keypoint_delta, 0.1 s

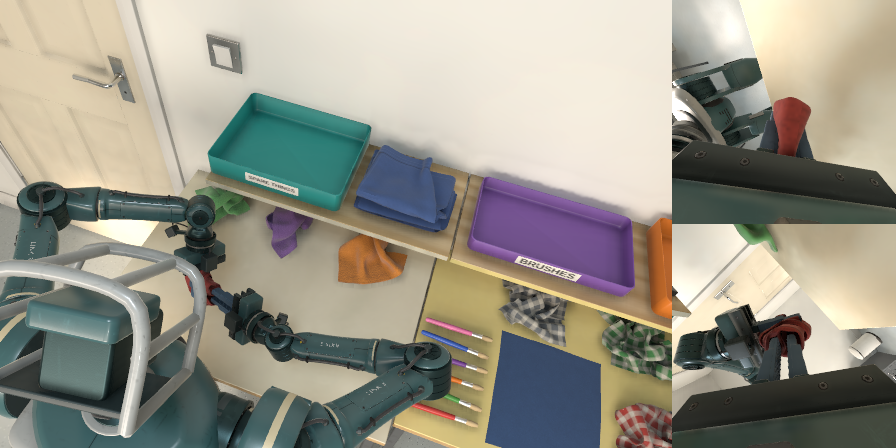R -203 989 524, -75 24 62, -13 86 -49, 11. L -256 1024 555, -7 88 -47, 67 40 63, 13. Base. Camera 1167, 5 80 60, 100 -7 0

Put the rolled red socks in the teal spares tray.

R505498499506506506500509496 L502496496493502507498509516 B500500500
